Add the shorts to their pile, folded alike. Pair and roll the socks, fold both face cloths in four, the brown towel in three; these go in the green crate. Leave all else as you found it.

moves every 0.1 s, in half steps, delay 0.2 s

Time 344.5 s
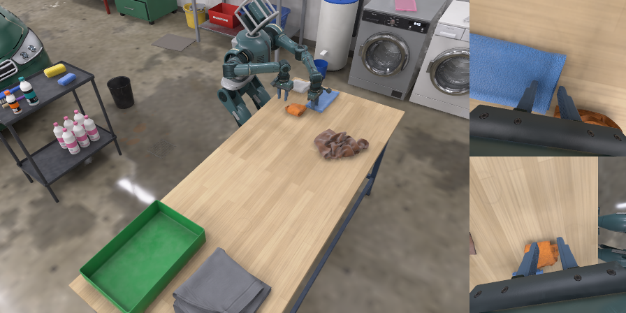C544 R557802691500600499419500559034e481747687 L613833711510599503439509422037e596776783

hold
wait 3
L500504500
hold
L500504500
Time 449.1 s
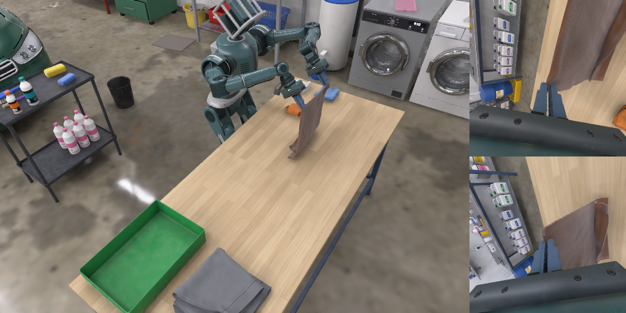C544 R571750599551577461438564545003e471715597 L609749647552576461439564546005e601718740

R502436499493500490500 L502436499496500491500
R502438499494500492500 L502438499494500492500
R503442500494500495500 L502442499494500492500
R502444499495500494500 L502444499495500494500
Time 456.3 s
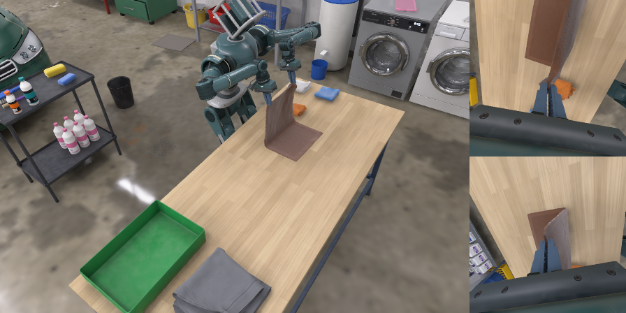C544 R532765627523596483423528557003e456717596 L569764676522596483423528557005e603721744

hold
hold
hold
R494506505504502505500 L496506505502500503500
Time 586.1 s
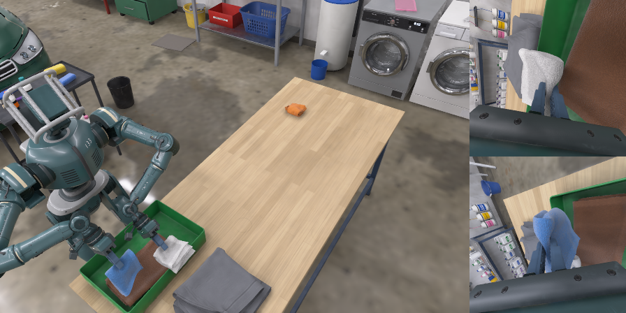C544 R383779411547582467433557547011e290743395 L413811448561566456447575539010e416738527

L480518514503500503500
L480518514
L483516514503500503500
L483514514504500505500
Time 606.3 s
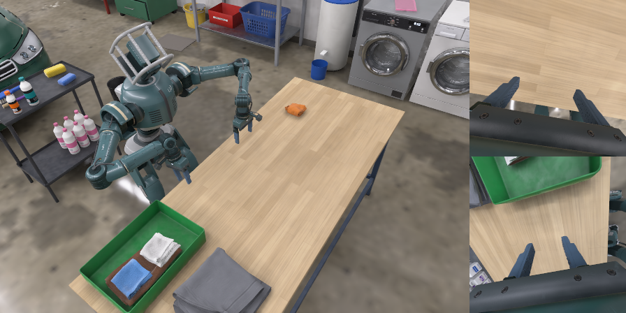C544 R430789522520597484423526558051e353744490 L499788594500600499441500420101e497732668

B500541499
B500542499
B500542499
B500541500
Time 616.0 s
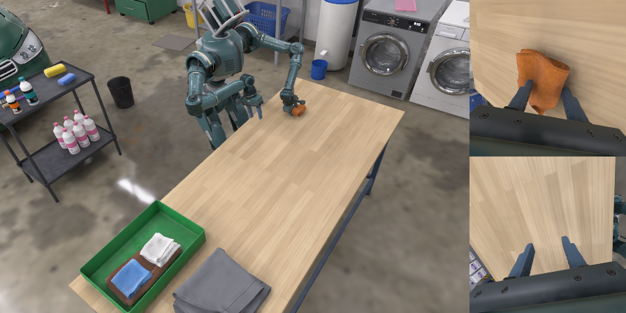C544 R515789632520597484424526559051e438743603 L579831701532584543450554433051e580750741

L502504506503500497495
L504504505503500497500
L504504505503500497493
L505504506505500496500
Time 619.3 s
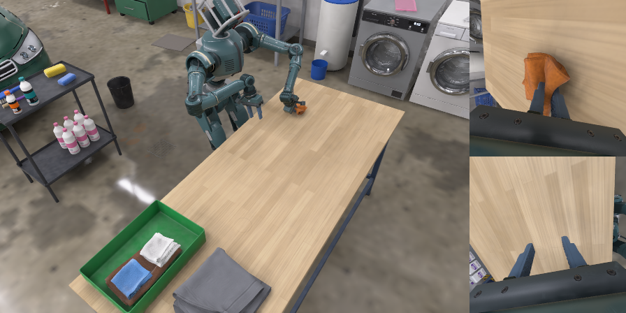C544 R515789632520597484424526559051e438743603 L581830704537578550454563437012e579751739

L504472505
L502468506
L500464506
L498462504501502502500
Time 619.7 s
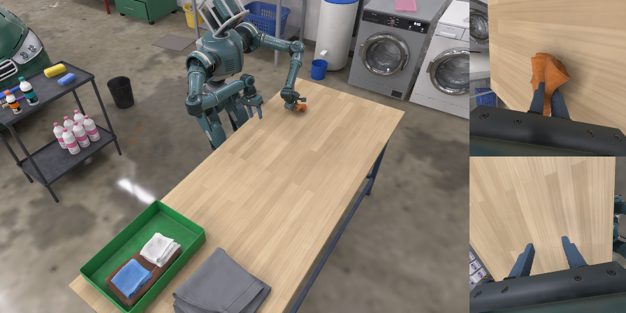C544 R515789632520597484424526559051e438743603 L582825706537578550453562437012e581748742

L498458504
L498454504498500501500e505458506
Re500502500 L495454504e502446506
L497450505498500501500e502452509
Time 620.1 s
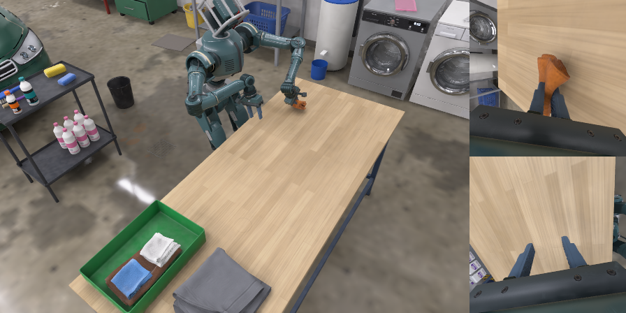C544 R515789632520597484424526559051e438743603 L582816707537578550452562438012e582744744

L497448505498502501500e505464517
L495448507498502501500e503458519
L494446505498500501500e499446514
L492446507498500501500e496450511
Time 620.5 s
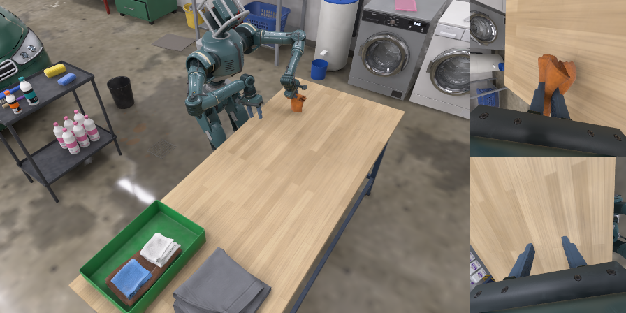C544 R515789632520597484424526559051e439744603 L581805708537580548451560437012e583734747

L494448505e495450512
L495452507500500503500e493450514
L495454507500500503500e493458514
L494458505e495468512
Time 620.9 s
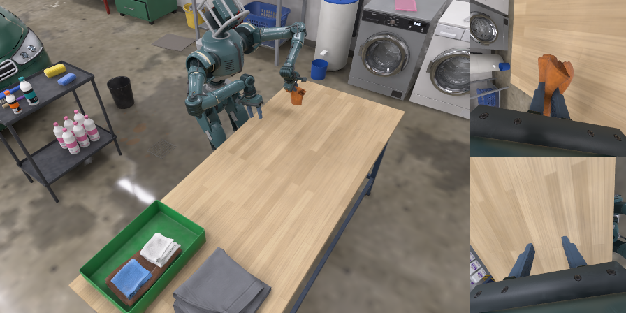C544 R515789632520597484424526559051e439744603 L580794709536581546451559436012e582723749

L495462504500502500500e492468509
L497468503498502501500e489462509
L497480503e491472505
hold
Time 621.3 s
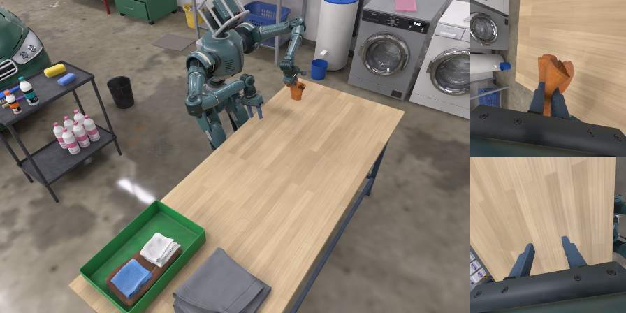C544 R515789632520597484424526559051e439744603 L579785710535582546449558436012e581715752

hold
hold
hold
hold
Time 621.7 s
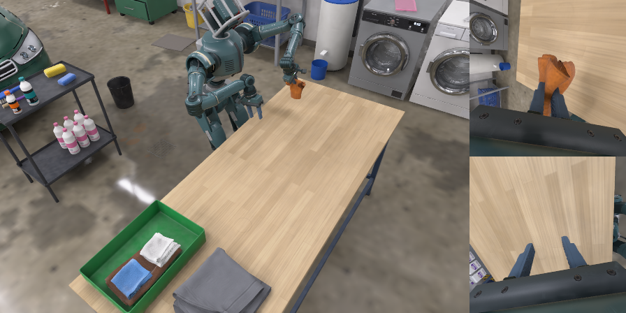C544 R515789632520597484424526559051e439744603 L578783710535582545449557436012e580711752

hold
hold
hold
hold
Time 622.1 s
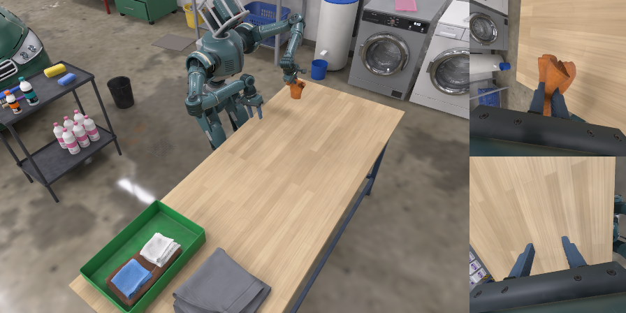C544 R515789632520597484424526559051e439744603 L578783710535582545449557436012e580711752

hold
hold
hold
hold
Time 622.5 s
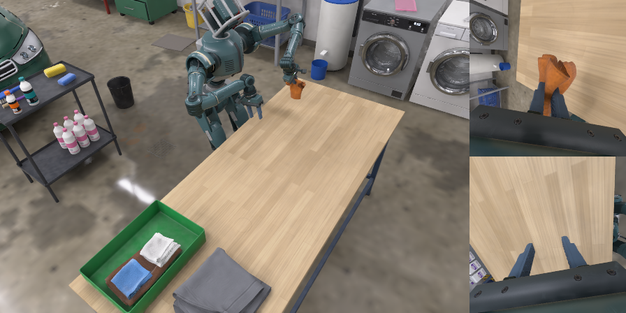C544 R515789632520597484424526559051e439744603 L578783710535582545449557436012e580711752

hold
hold
B500499500
B500498500
B500496500
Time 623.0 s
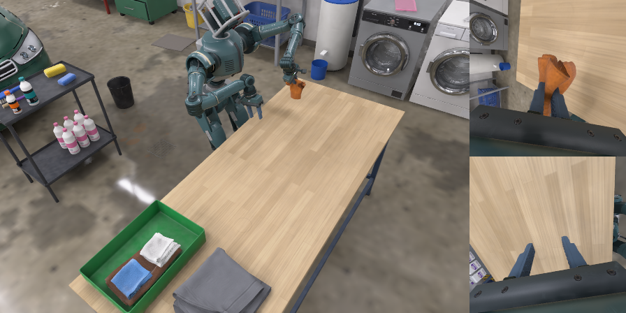C544 R515789632520597484424526559051e439744603 L578783710535582545449557436012e580711752

B500494500
B500493500
B500492500
B500491500
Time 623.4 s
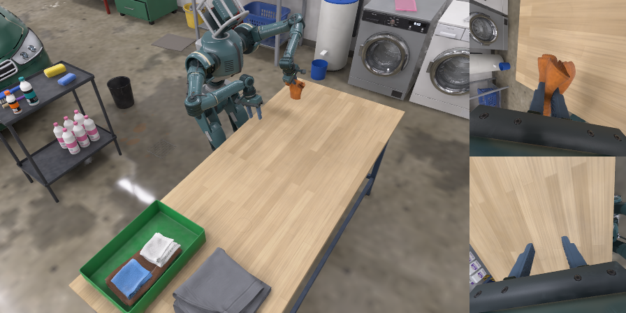C544 R514789631520597484424526559051e438744602 L577783709535582545449557436012e579711751

B500490500
B500488500
B500486500
B500485500
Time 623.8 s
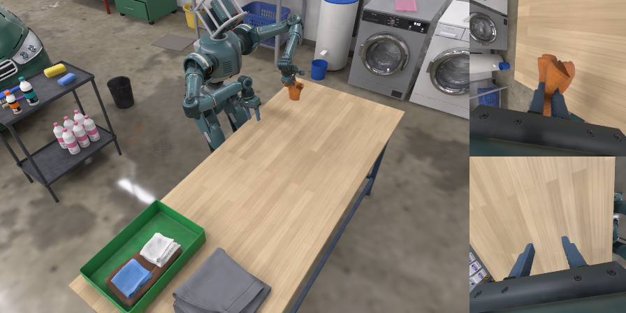C544 R511789628520597484424526559051e435744599 L575783706535582545449557436012e576711748

B500484500
B500483501
B500482501
B500481500
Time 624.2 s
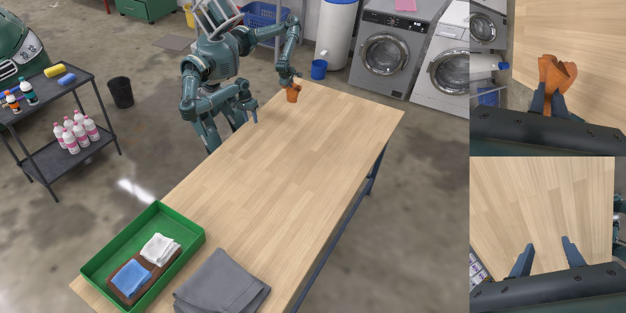C544 R507789623520597484424526559051e431744594 L571783701535582545449557436012e572711743

B500479500
B500477500
B500477500
B500476500
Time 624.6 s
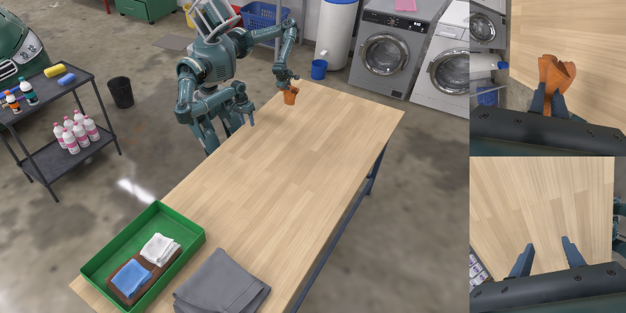C544 R502789616520597484424526559051e426744587 L566783695535582545449557435012e567711737

B500475500
B500473501
B500472501
B500471500
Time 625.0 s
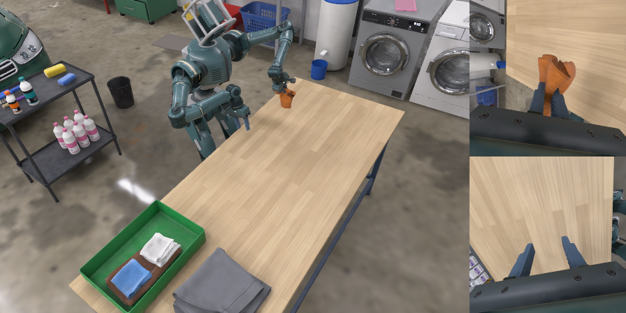C544 R496789608520597484424526559051e420744579 L560783687535582545449557435012e561711729

B500471500
B500470500
B500468500
B500467500
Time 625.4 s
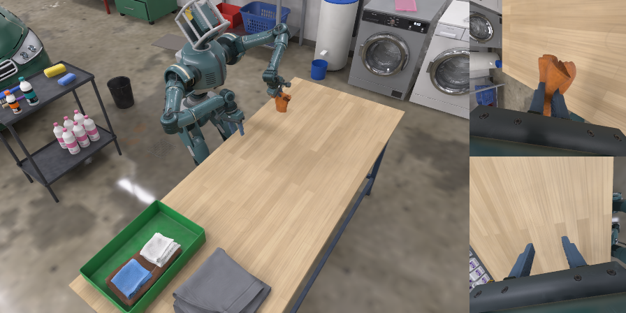C544 R488789598520597484424526559051e412744569 L552783677535582545449557435012e553711719

B500466501
B500466501
B500466500
B500465500
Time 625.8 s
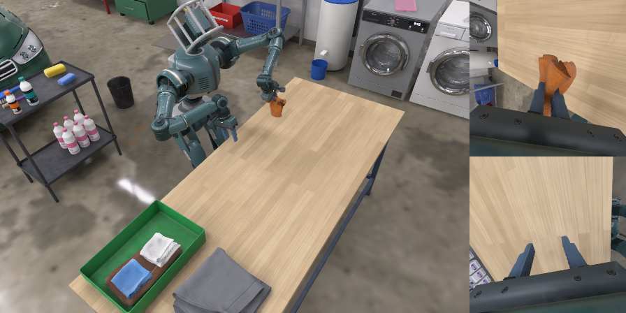C544 R479789586520597484423526559051e402744555 L542783664535582545449557435012e542711705

B500464500
B500462501
B500462500
B500462500
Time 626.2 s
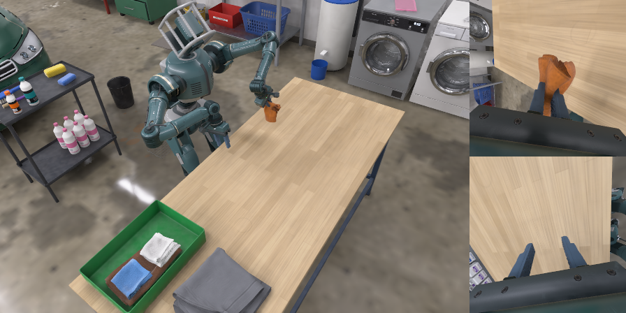C544 R471789575520597484423526559051e395744546 L534783654535582545449557435012e535711696

B500462500
B500461501
B501461501
B501460500
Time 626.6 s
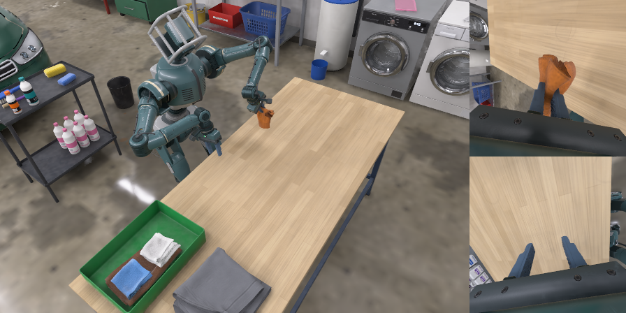C544 R460789562520597484423526559051e384744533 L524783641535582545450557435012e525711683

B500459500
B500459501
B500460501
B500459500
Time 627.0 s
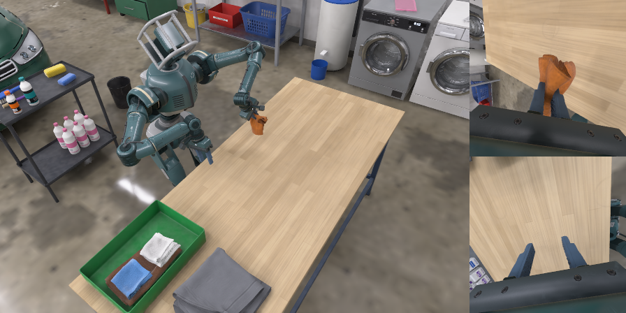C544 R450789548520597484423526559051e374744519 L513783627535582545450557435012e514711669

B500458500
B500458500
B500459501
B500459501
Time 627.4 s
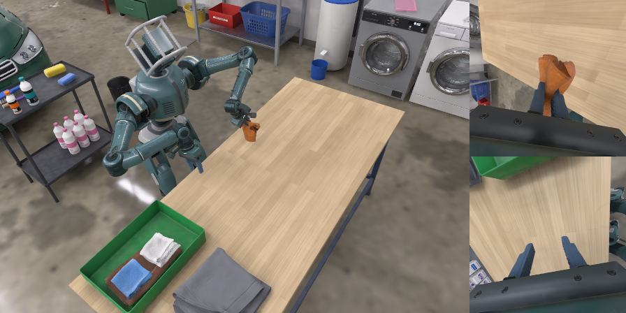C544 R439789534520597484423526559051e363744505 L502783613534582546450557435012e503711655

B500458500
B500458500
B500458500
B500459501
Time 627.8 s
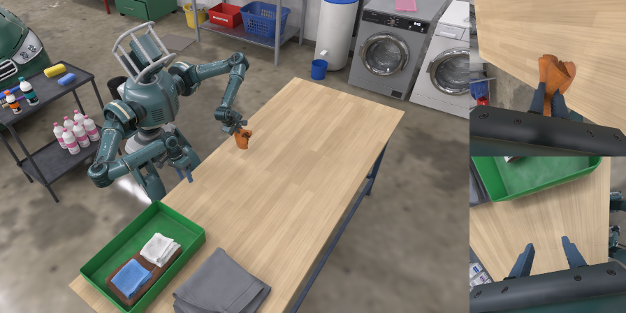C544 R428789520520597484423526559051e353744491 L491783599534582546450557435012e492711641

B500459501
B500460500
B500459500
B500460500
